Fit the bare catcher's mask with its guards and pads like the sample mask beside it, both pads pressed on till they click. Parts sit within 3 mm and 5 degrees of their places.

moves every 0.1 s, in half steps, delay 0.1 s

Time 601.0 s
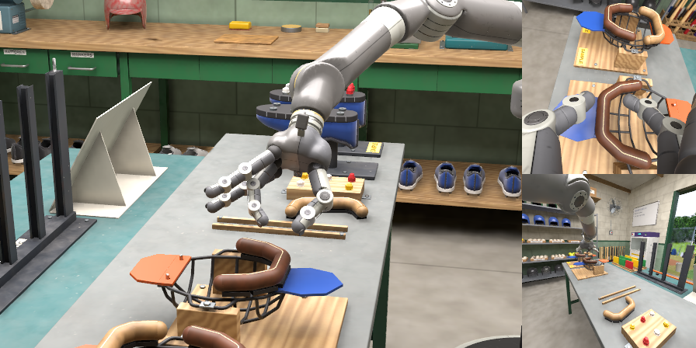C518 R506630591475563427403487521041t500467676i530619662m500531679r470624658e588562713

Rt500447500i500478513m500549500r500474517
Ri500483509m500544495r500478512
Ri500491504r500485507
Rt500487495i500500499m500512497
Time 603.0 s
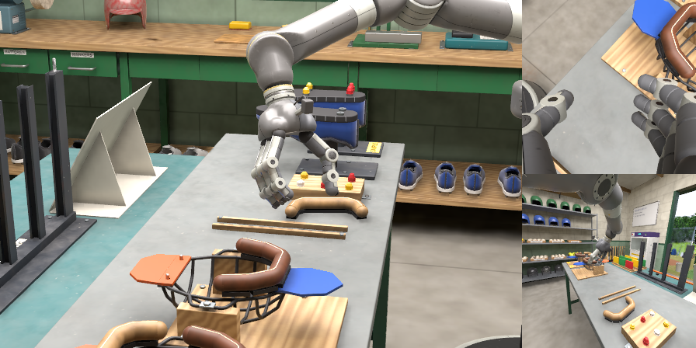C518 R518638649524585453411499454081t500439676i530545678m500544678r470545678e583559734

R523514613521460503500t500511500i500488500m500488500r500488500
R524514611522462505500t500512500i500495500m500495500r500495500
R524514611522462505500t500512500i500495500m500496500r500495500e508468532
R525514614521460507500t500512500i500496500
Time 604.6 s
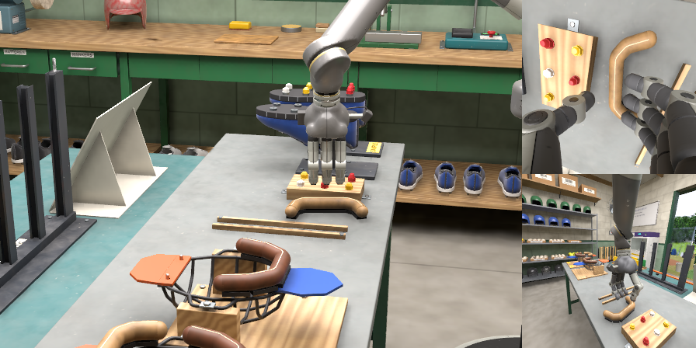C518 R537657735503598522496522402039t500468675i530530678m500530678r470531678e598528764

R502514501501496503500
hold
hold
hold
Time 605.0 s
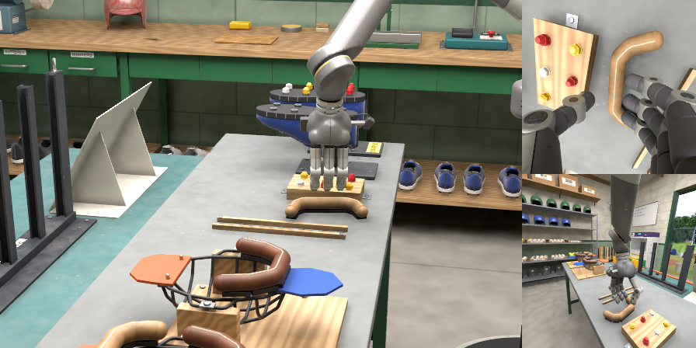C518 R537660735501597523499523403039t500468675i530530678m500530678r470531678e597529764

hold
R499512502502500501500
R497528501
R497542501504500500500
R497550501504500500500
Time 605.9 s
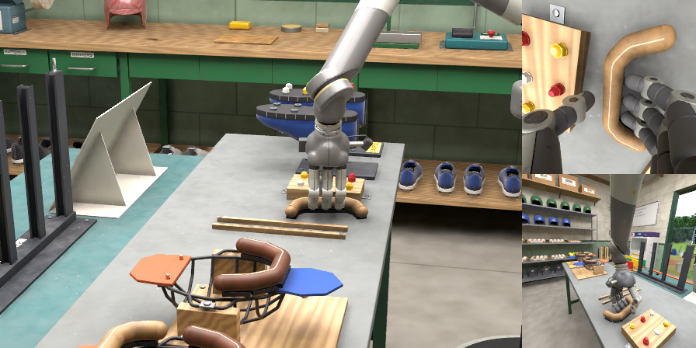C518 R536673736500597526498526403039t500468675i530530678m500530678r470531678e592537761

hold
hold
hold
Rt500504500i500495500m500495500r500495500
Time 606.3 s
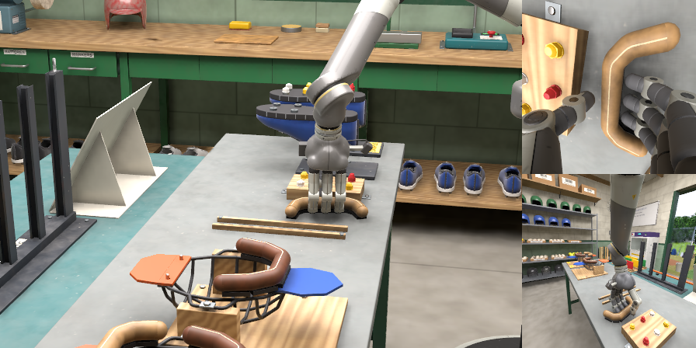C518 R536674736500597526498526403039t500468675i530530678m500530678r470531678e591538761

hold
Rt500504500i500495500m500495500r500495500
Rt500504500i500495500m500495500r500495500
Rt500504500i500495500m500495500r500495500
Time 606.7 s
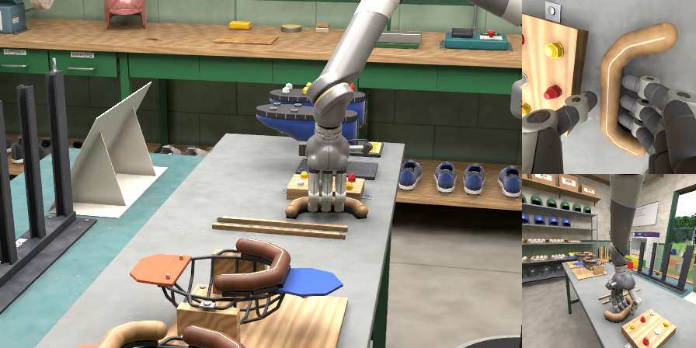C518 R536674736500597526498526403030t500472675i530525678m500525678r470526678e591538761

Rt500499500i500495500m500495500r500495500
Rt500504499i500498499m500498499r500498499
Rt500515495i500494497m500494497r500494497
Rt500525490i500489496m500489496r500490496
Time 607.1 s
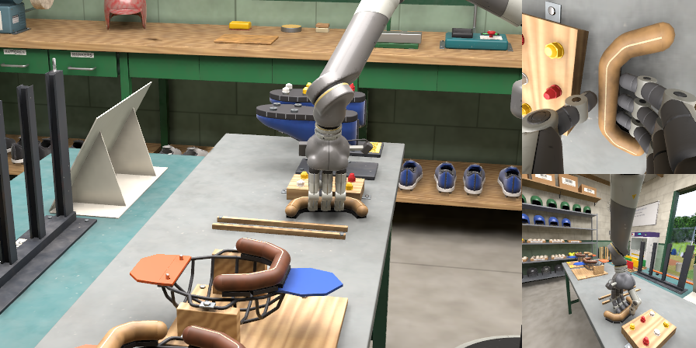C518 R536674736500597526498526403027t500472676i530522678m500523678r470523678e591538761

Rt500526490i500487496m500487496r500488496
Rt500525490i500486496r500487496
Rt500524490m500486495
Ri500486495
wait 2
R500496500
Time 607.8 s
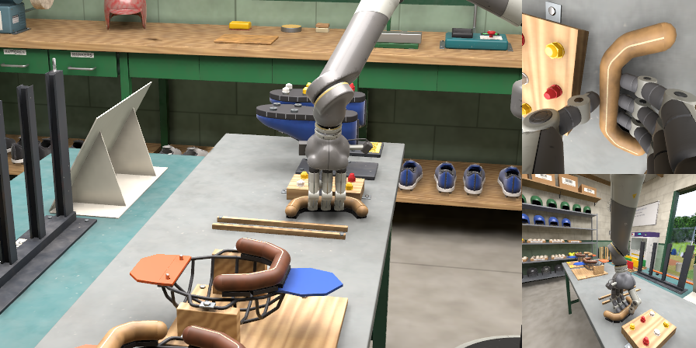C518 R536674736500597526498526403024t500475675i530522678m500522678r470523678e591538761

R501484498
R500460500
R500436500
R500416500
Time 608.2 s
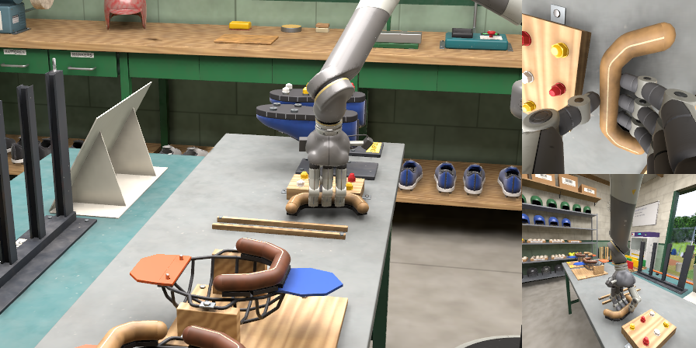C518 R536670735500597526498526403023t500476674i530522678m500522678r470523678e593535761

R501406498e537448507
R500404500e537452507
R500410500e535456503
R498432499
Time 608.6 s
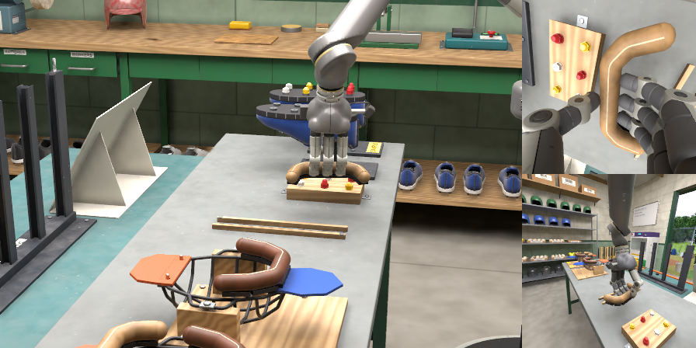C518 R536650735500597526499526403023t500476674i530522678m500522678r470523678e601523762

R500458500
R500482500
R500496500
hold
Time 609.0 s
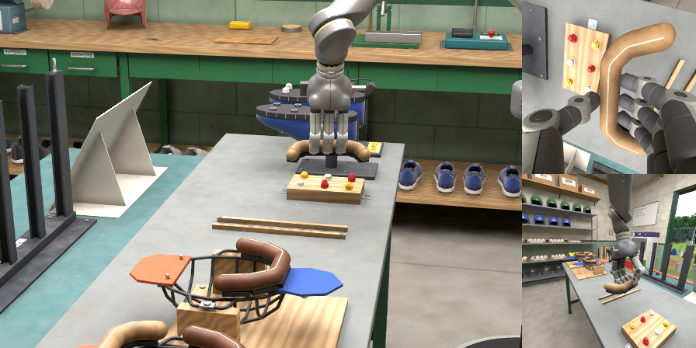C518 R536639735500597526498526403023t500476674i530522678m500522678r470523678e606518762

hold
B500500501
B500500511
B500500527
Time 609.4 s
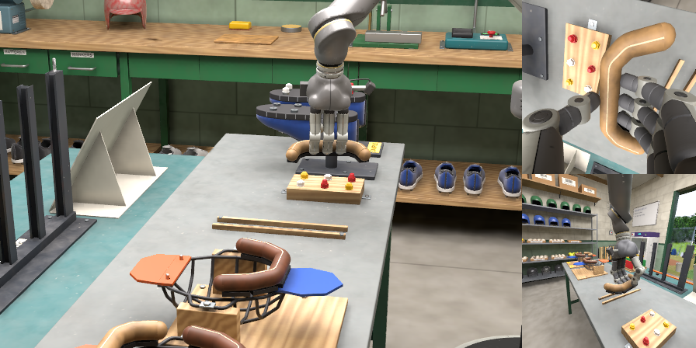C518 R536640735500597526499526403023t500476674i530522678m500522678r470523678e605518762

R500498496 B500500541
B500500542
R501500498 B500500531
hold
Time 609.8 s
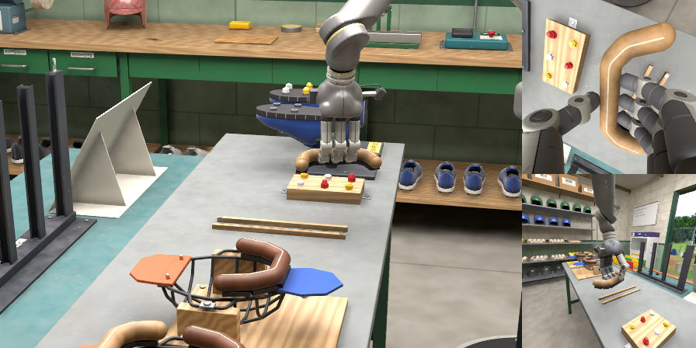C518 R540639717497597526510526404023t500476674i530522678m500522678r470523678e605518753

R500500504 B506500501
B515500498
Rt500522491r500486495 B526500499
B535500500
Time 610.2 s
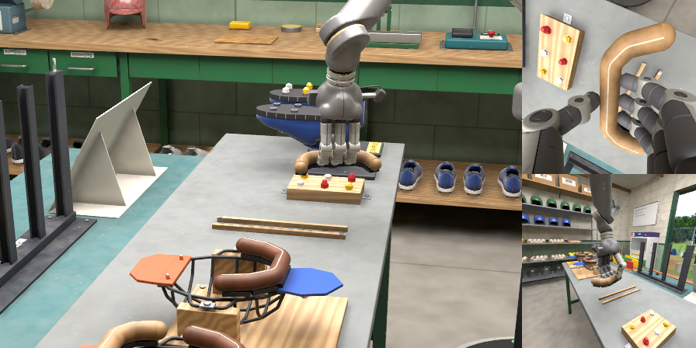C518 R538639713497597526511526404023t500476674i530522678m500522678r470523678e603518749

B543500500
B550500500
B556500500
B561500500
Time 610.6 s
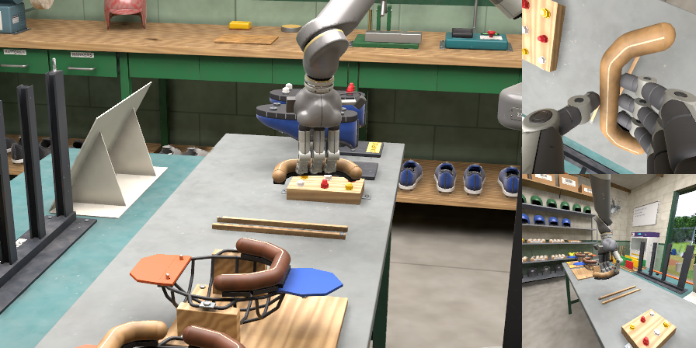C518 R524639698497597526511526404023t500476674i530522678m500522678r470523678e591518735

B565500500
B566500499
B566500499
B565500499
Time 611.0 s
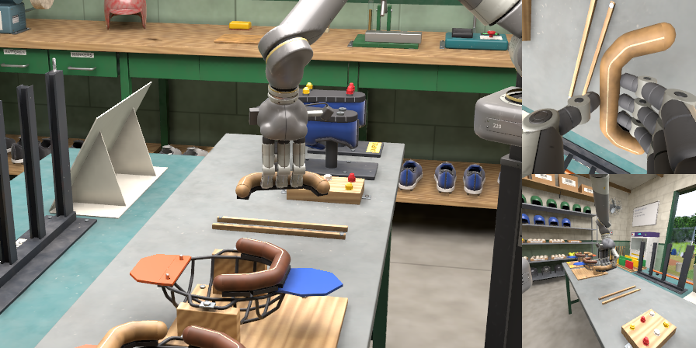C518 R505640676497597526510526404023t500476674i530522678m500522678r470523678e573518714

B562500500
B557500500
B551500499
B544500499
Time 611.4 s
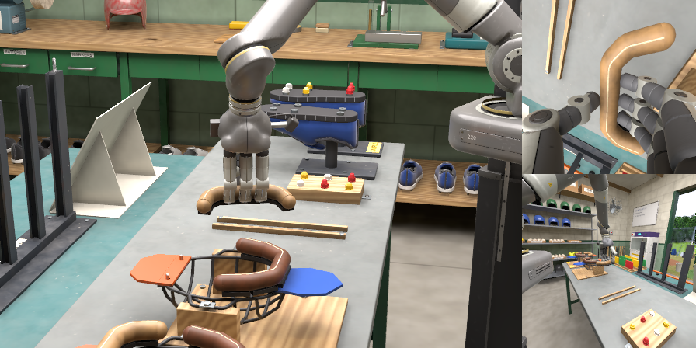C518 R488640655497597526510526404023t500476674i530522678m500522678r470523678e555518692

B537500500
B528500500
B518500500
B508500500
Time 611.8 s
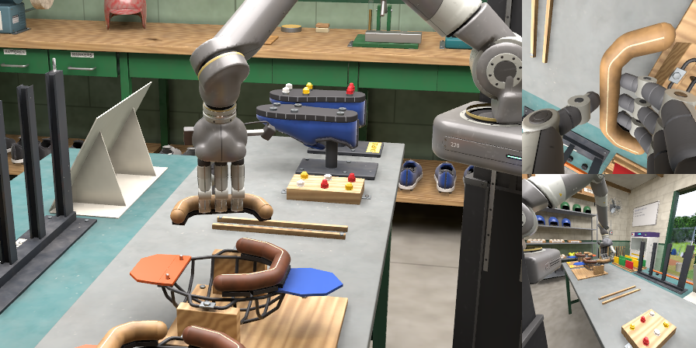C518 R478640644497597526510526404023t500476674i530522678m500522678r470523678e544518680

hold
hold
R500490500500496500500
R499478497500490500500
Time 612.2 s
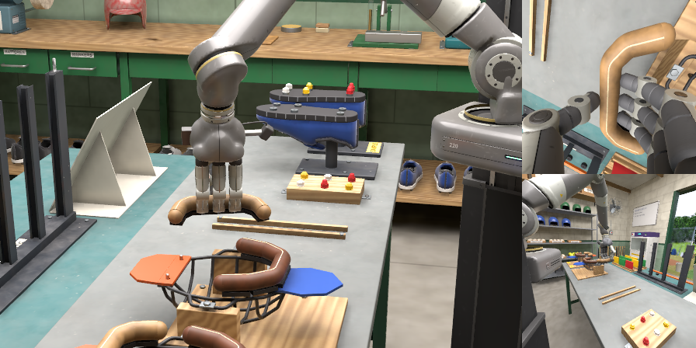C518 R477639643497597526511526404023t500476674i530522678m500522678r470523678e542518678

R499466490500480500500
R495458479500472500500
R488456459500462500500
R479460438500454500500
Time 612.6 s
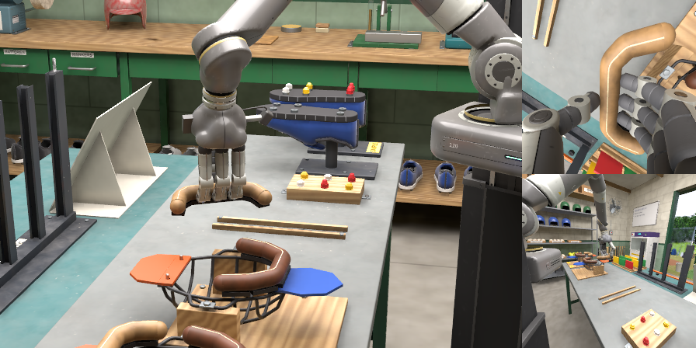C518 R476631640492597525528526407023t500476674i530522678m500522678r470523678e546514678

R474474418500452500500
R467488405500450500500e476526469
R464496399500448500500e469534465
R466502399499448502500e471534461
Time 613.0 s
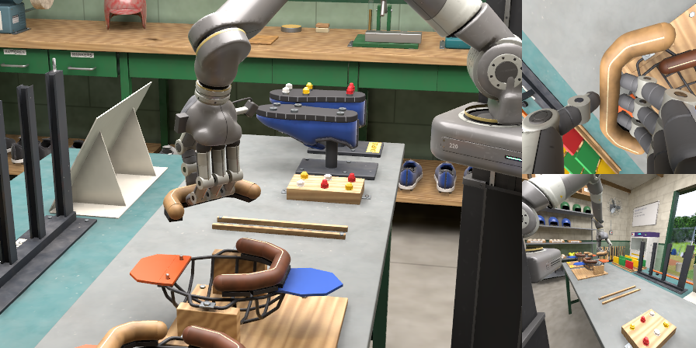C518 R469627621484597520561526425023t500476674i530522678m500522678r470523678e544516672

R471512411497450501500
R477524426497450501500
R482540449499452502500
R489552469499456502500
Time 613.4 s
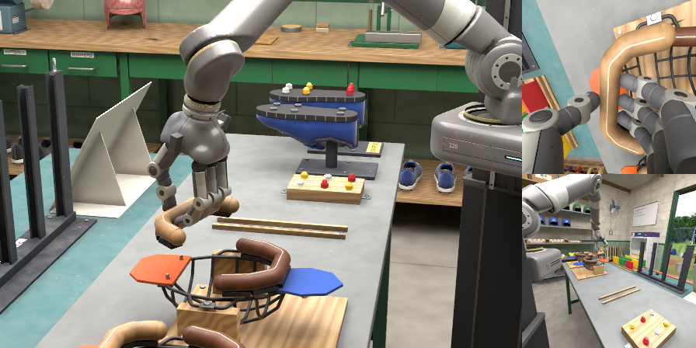C518 R463630602478597512585525454023t500476674i530522678m500522678r470523678e537524664

R496554486497464501500
R499548497497472501500
R499534502500482500500
R501522503500492500500
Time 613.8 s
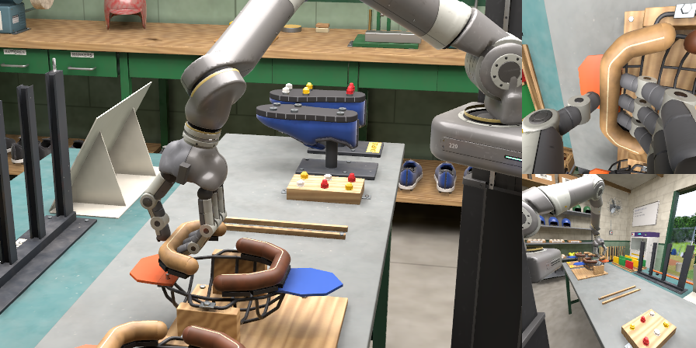C518 R462642599476597506594525477023t500476674i530522678m500522678r470523678e533530665

Re494506511
hold
hold
hold
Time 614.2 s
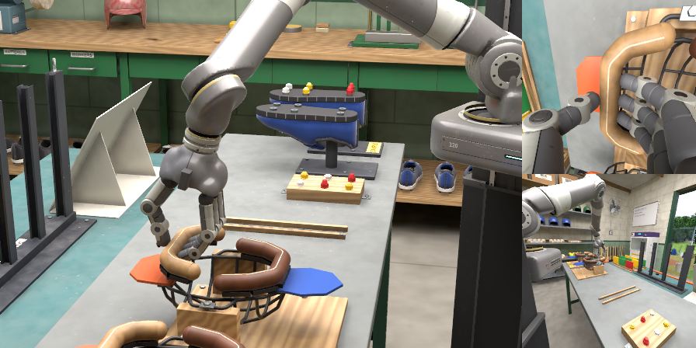C518 R462643600475597505594525479023t500476674i530522678m500522678r470523678e532532666

R501500498
hold
hold
R499500497
hold
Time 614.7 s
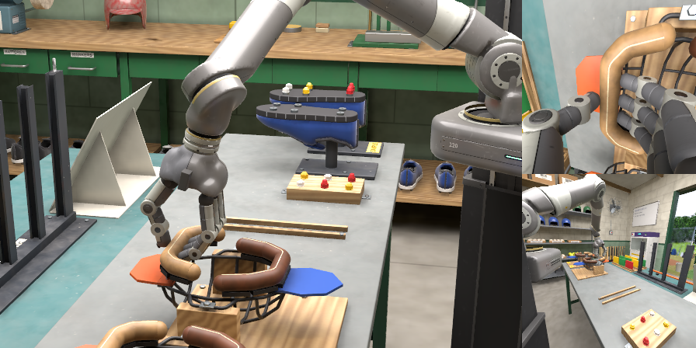C518 R462644599475597505594525479023t500476674i530522678m500522678r470523678e532532666

Rt500521492i500485495r500485495
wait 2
R500500500
R497502501499498497500
R496504500498498495500
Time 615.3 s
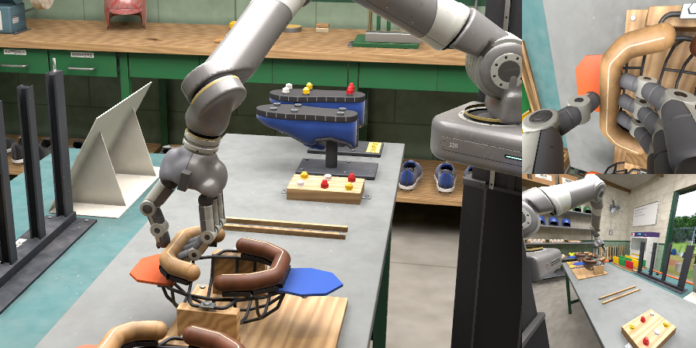C518 R462644599475597505594525478023t500476674i530522678m500522678r470523678e532532666

R495506502497500494500
R496506500497500494500
R497506501
R497510501
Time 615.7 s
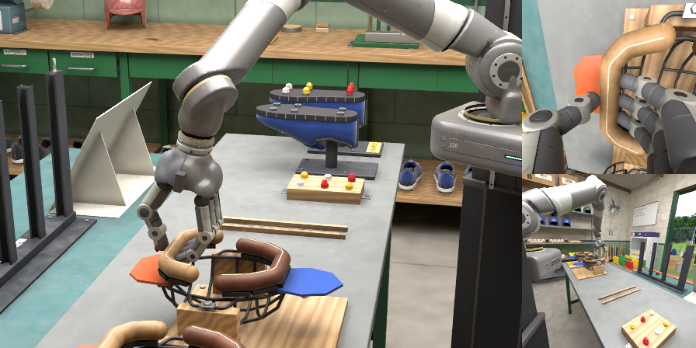C518 R461645599480598503596520479023t500476674i530522678m500522678r470523678e530535667

R500512500
R500510500
R500508500500500500500
hold
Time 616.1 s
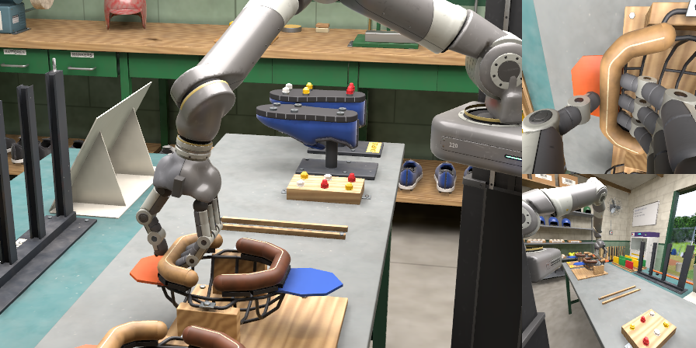C518 R461647599480598503596520479023t500476674i530522678m500522678r470523678e530536667

hold
R500504500t500525490i500483493m500483494r500483493
R500508500t500528488i500481492m500482493r500481493
R500512500t500529488
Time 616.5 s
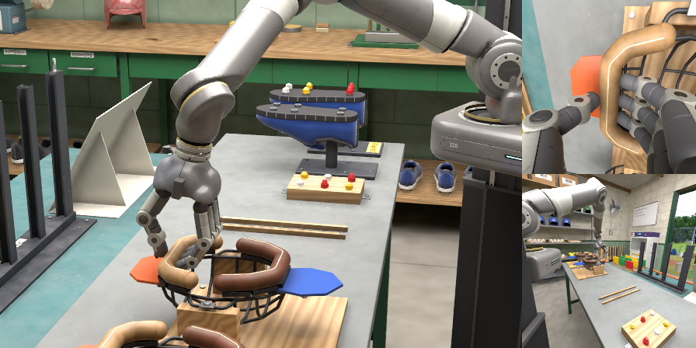C518 R461648599480598503596520479023t500476674i530522678m500522678r470523678e529536666

R500520500m500482493
R500526500
R500532500t500531485i500483494m500483494r500483494
R499536502
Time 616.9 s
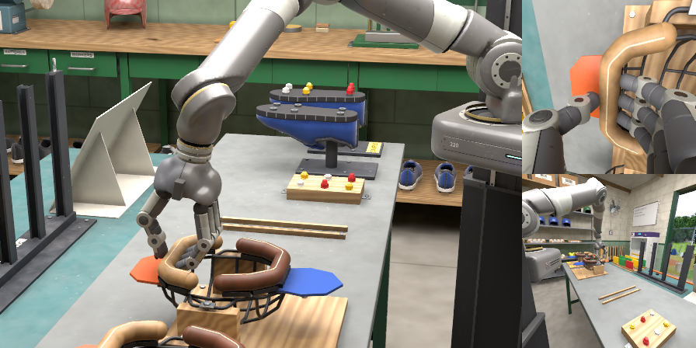C518 R461648599480598503596520479023t500476674i530521677m500522677r470522677e529537666

R499536502
R499536502
hold
R499536502
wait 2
R499532502
R499528502
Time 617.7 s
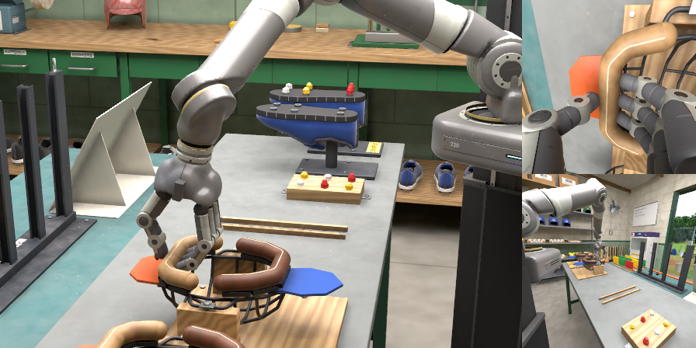C518 R461649599480598503596520479023t500475674i530521677m500522677r470522677e529537666

R499522502
R499514502
R499508502
R499500502
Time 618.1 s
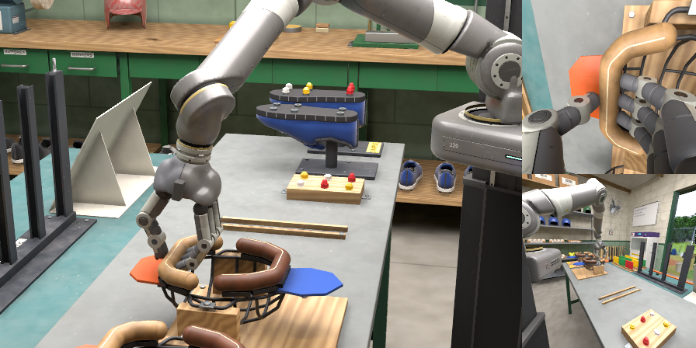C518 R461649599481598503596520479023t500476674i530521677m500522677r470522677e529537666

R499496502
R500494500
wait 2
R500496500t500516494i500491497m500491497r500491497
Rt500499500i500499500m500499500r500499500
R499494502t500499500i500501500m500501500r500501500
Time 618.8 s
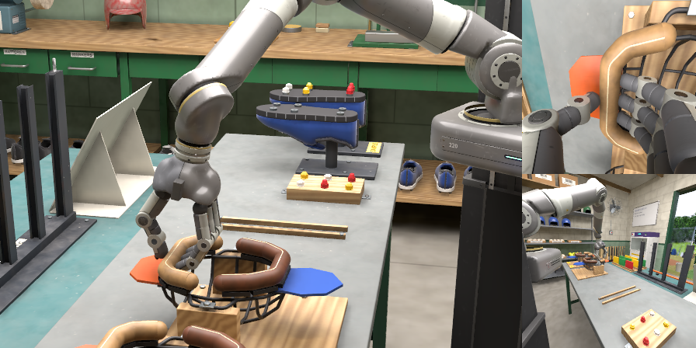C518 R461648599481598503596519479023t500475674i530522677m500522678r470523678e529537666

R499486502t500498500i500502500m500502500r500502500
R500470500t500497500i500503500m500503500r500503500
R503454499t500492500i500509499m500509499r500509499e511482506
R507442495t500483501i500518500m500517500r500517500e515476506
